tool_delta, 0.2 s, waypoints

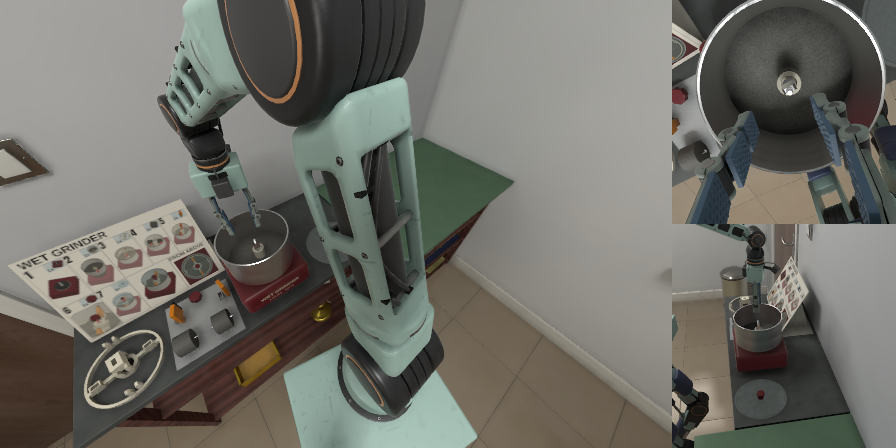R -245 437 394, 1 100 0, 91 -1 41, 54. Base. Camera 713, 0 75 67, 100 0 0

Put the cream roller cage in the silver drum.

R500499501501501500500 B500504535
